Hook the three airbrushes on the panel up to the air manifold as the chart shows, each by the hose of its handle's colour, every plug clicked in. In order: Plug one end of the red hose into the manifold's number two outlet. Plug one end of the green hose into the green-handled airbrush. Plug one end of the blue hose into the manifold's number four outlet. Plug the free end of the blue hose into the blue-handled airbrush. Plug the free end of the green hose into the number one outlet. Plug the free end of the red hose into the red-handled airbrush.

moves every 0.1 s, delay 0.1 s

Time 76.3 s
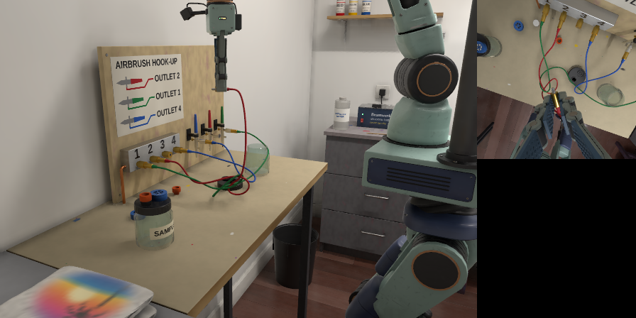C517 R487531497500600500486500599011e569441473

R511511550501513500500
R510516548501513500500
R510521547501513500500
R509525545501512500500
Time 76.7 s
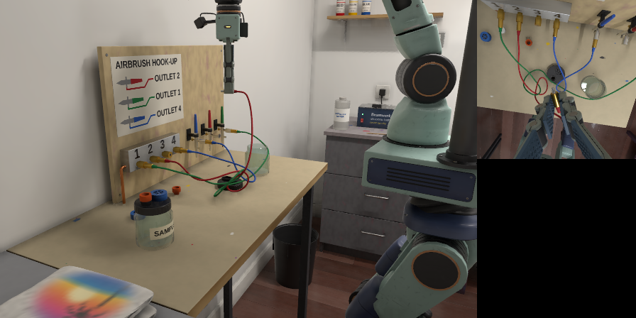C517 R491535519500600499507501600011e567443478

R509529542501511500500e482510513
R508532539500511500500
R508535538501510500500
R508537538501510500500
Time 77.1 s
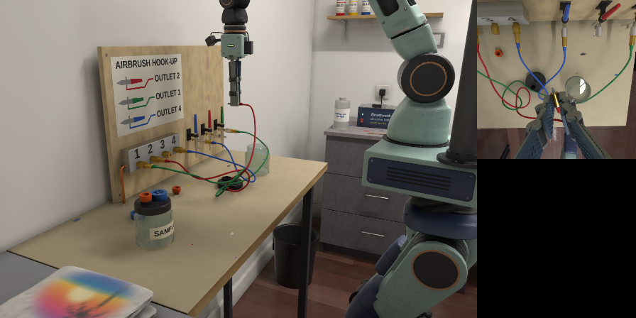C517 R495548537500600499524501597011e559447485

R508536536501510500500
R506536536501510500500
R500534534501508501500
R494533532501507501500
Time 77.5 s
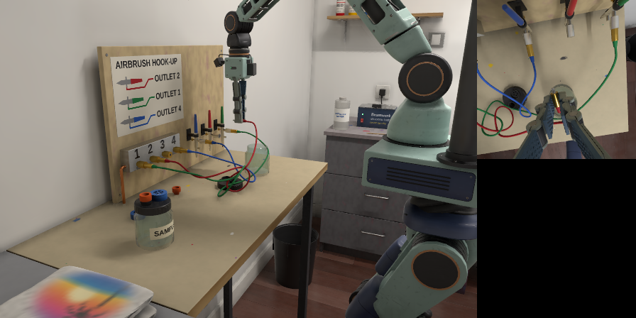C517 R498564553501600500539500592011e551455495

R485529526
R479524520500502500500
R478517514
R482511510
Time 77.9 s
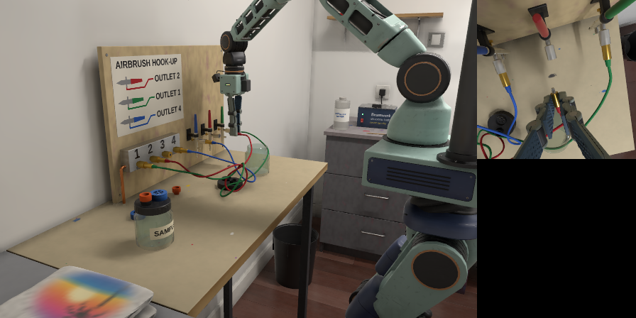C517 R494576564500600499545500589011e543468505

R490505505501500501500
hold
hold
hold
